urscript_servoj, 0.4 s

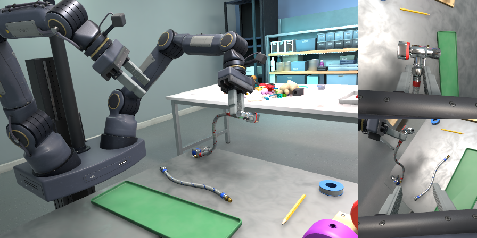R joints -24 15 -13 84 16 60 -25, 516 -83 300, 33 56 -76, 54 -77 -33, 56. L joints 4 43 15 56 -2 65 -2, 658 133 187, 27 -49 -83, -16 -87 46, 21. Torso joints 443. Camera 1044 -550 380, -64 72 -24, 76 64 -11
servoj([-0.4221, 0.2541, -0.2199, 1.4691, 0.2786, 1.0423, -0.4317]) # right
rq_move(125) # right
servoj([0.0679, 0.7529, 0.2595, 0.9832, -0.0316, 1.1286, -0.0403]) # left
rq_move(207) # left
set_torso([0.443])

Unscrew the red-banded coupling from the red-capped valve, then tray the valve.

servoj([-0.1823, 0.2916, -0.0688, 1.5429, 0.7624, 0.9601, -1.0868]) # right
rq_move(171) # right
servoj([0.2871, 0.6204, 0.4633, 1.1963, 0.3452, 1.0654, -0.0633]) # left
rq_move(255) # left
